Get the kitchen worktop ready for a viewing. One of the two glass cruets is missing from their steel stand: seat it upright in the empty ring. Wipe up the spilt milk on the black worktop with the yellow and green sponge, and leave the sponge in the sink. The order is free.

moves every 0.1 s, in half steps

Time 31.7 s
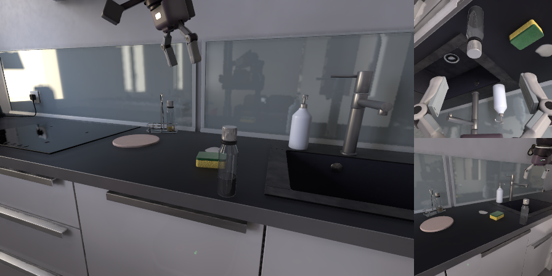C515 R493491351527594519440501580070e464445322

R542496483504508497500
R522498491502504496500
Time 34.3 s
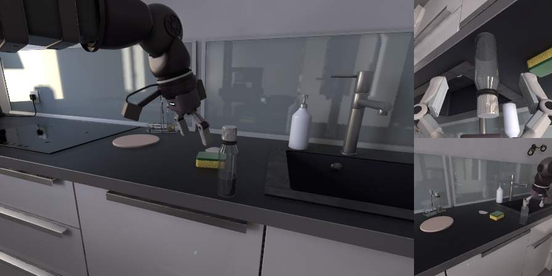C515 R499526348529594520443500582070e468480320

R514500511
R532500526
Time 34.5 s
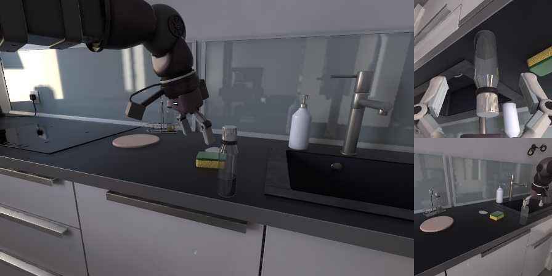C515 R501525350529594520443500582070e470480321

R550500540
R559500544
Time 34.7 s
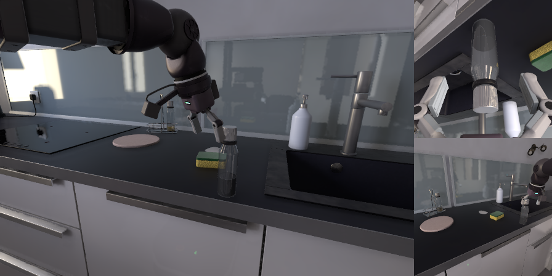C515 R507526354529594520443500582070e475480325

R556500541
R547500532
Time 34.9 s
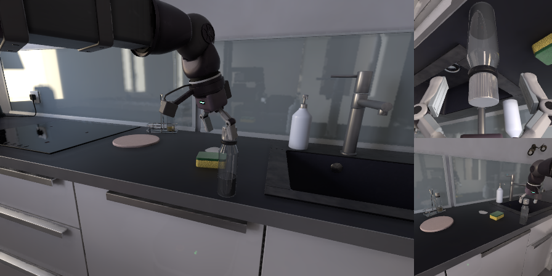C515 R513526359529594520443500582070e481480330

R533500523
R522500515
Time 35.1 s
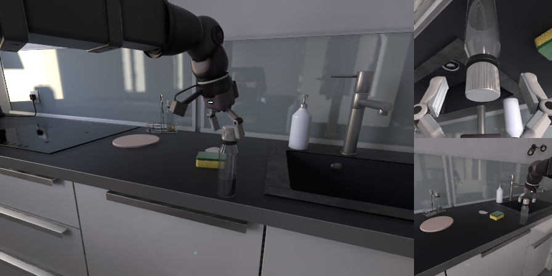C515 R516526361529594520443500582070e485480333

hold
R502500501
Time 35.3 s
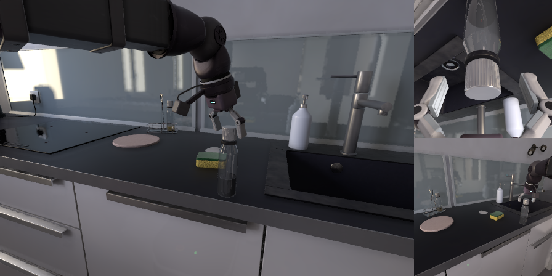C515 R517526361529594520443500582070e486480334

hold
hold
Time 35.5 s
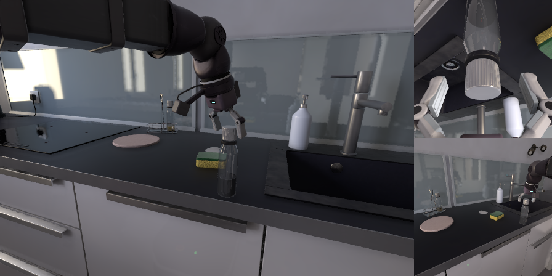C515 R517526361529594520443500582070e486480333

R500500500500500500460
R500500500500500500460
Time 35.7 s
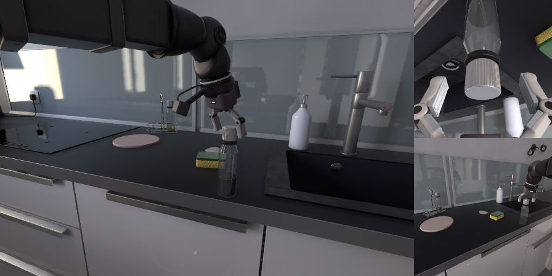C515 R517526361529594520443500582070e486480333

R500500500500500500460
R500500500500500500460
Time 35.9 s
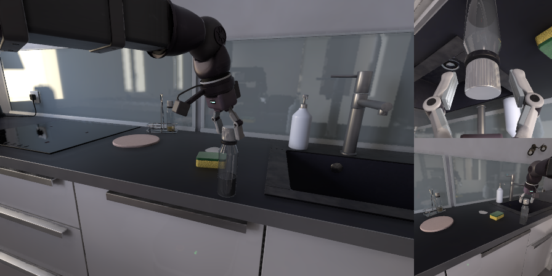C515 R517526361529594520443500582047e486480333

R500500500500500500460
R500500500500500500460
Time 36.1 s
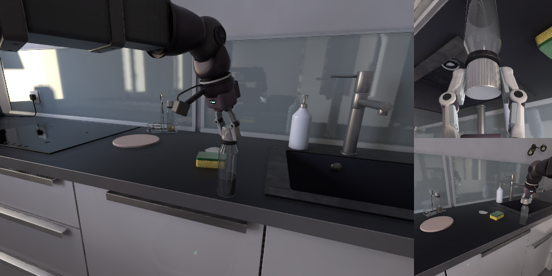C515 R517525361529594520443500582032e486480333

hold
hold
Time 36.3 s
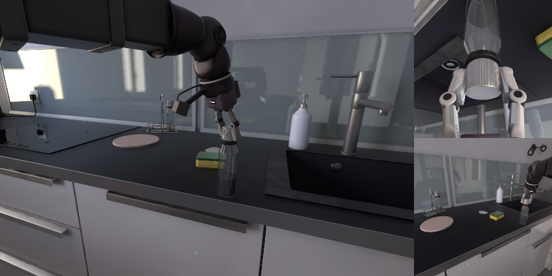C515 R517525361529594520443500582032e486480333

hold
hold
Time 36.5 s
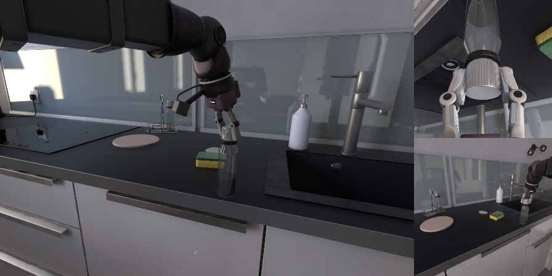C515 R517525361529594520443500582032e486480333

R500496500
R500482500e500482500
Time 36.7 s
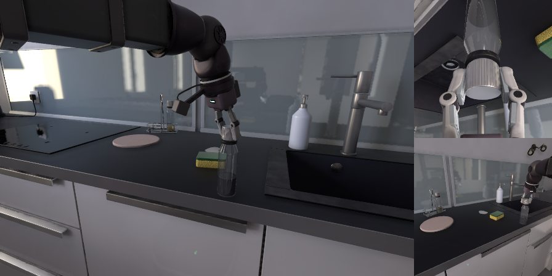C515 R517525361529594520443500582032e486480333

R500466500e499466502
R500452500e498458499
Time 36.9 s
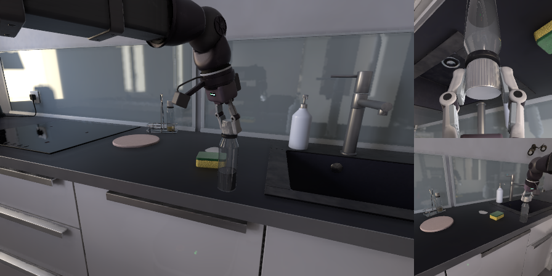C515 R517521361529594520443500582032e486476333

R500446500e495456497
R500446500e496456498
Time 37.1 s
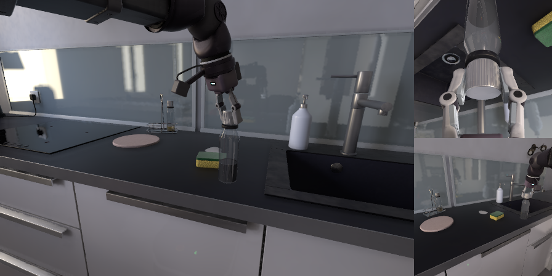C515 R517515361530593520443500582032e486471333

R500454500e500458500
R500468500e501468503
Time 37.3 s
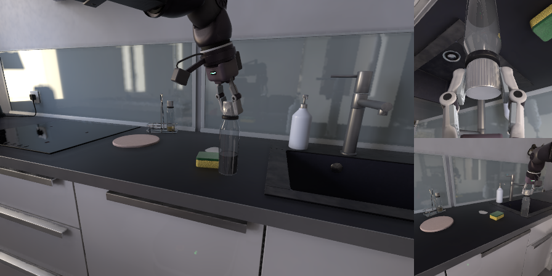C515 R517511361529594520443500582032e486466333

hold
hold
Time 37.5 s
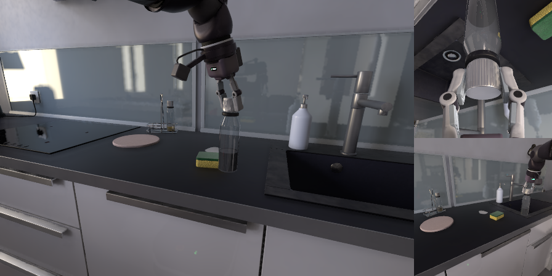C515 R517510361529594520443500582032e486464333

hold
hold
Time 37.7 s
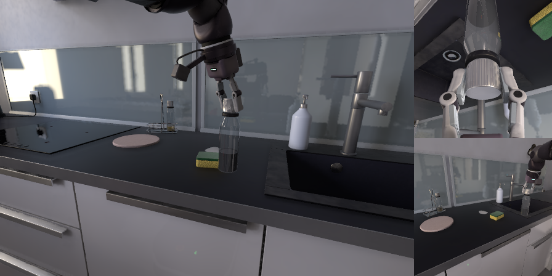C515 R517510361529594520443500582032e486464333

R486498520
R473498542
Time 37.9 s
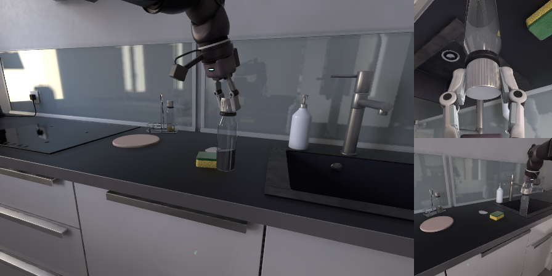C515 R515510364529594520443500582032e485464335

R460500565
R451500578
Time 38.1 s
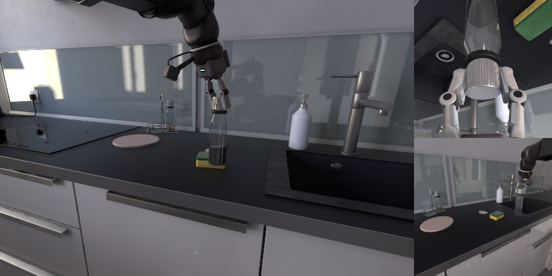C515 R510510372529594520443500582032e482464341

R447500581
R446500583
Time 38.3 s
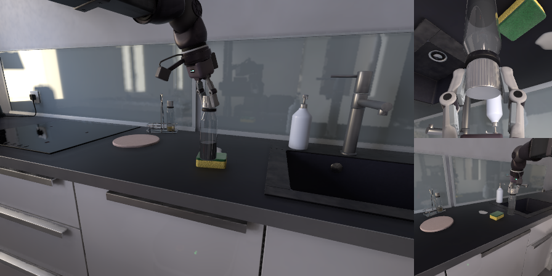C515 R504510381529594519443500582032e477464349

R446500583502498501500
R448500584
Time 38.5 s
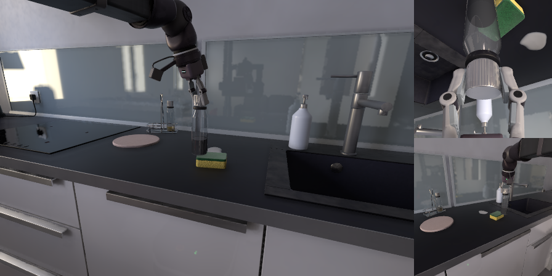C515 R498510391529594520443500582032e472464357

R448500584
R446500583
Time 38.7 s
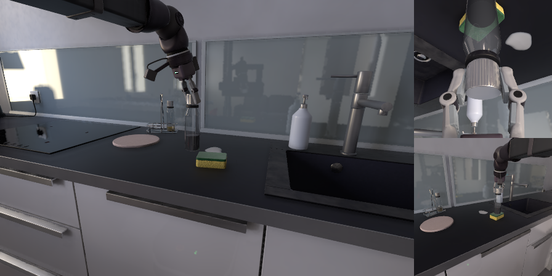C515 R492510400529594520443500582032e468464366

R446500583
R446500583500498500500
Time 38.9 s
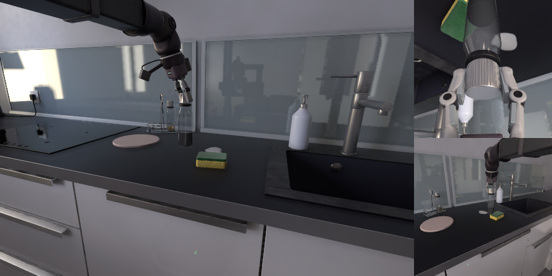C515 R486510409529594520443500582032e463464374

R446500583
R446500583
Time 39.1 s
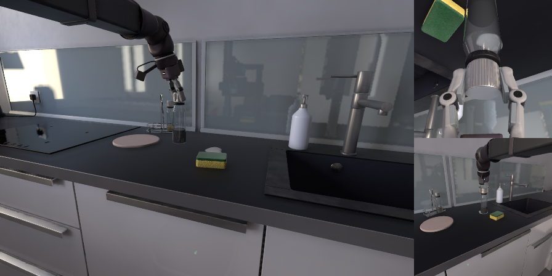C515 R480510418529594520442500582032e459464383

R448500584
R448500584
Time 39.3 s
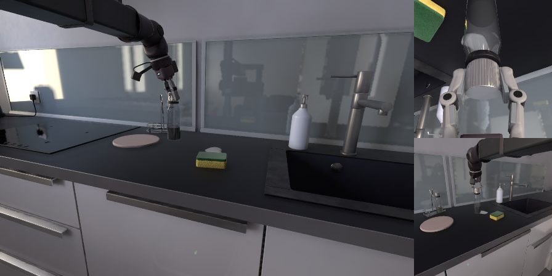C515 R474510428529594520442500582032e454464392

R447500581
R446500583
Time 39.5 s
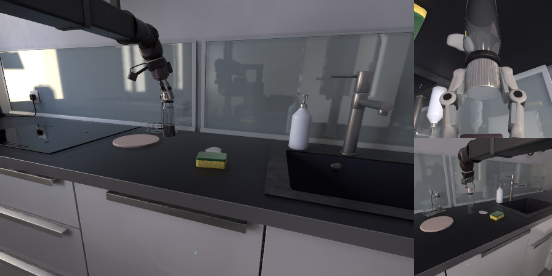C515 R468510437529594520442500582032e449464401

R446500583502498501500
R448500584
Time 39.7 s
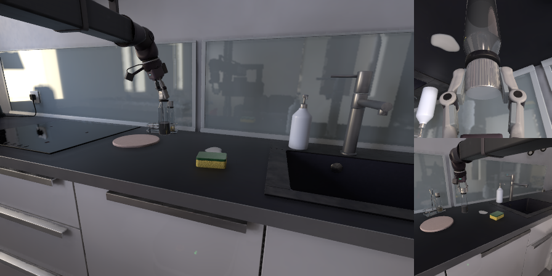C515 R462510446528594521442500581032e444464410

R447500581
R447500581
